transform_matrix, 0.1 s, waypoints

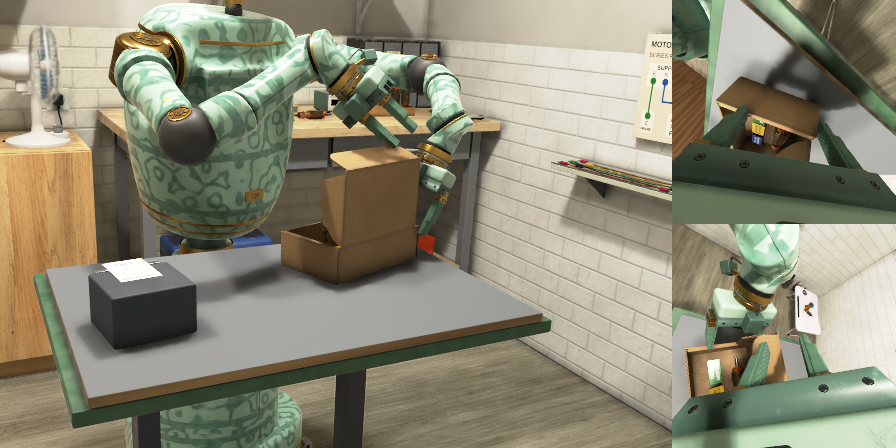R 534 -17 259, 61 46 -64, 76 -10 65, 42. L 518 34 82, -19 -42 -89, 98 -9 -17, 95. Base. Camera 1217 -1135 453, -57 77 -27, 80 60 4
right matrix: -0.238 0.756 0.610 0.534 0.881 -0.097 0.463 -0.017 0.409 0.648 -0.643 0.259; gripper: 0.042
left matrix: 0.005 0.981 -0.193 0.518 0.903 -0.087 -0.420 0.034 -0.429 -0.172 -0.887 0.082; gripper: 0.095
base: 0.000 0.000 0.000

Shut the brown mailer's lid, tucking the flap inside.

right matrix: -0.242 0.751 0.615 0.488 0.884 -0.091 0.459 -0.011 0.401 0.654 -0.641 0.233
left matrix: 0.025 0.986 -0.168 0.518 0.908 -0.092 -0.408 0.035 -0.417 -0.142 -0.898 0.070; gripper: 0.092
base: 0.000 0.000 -0.001
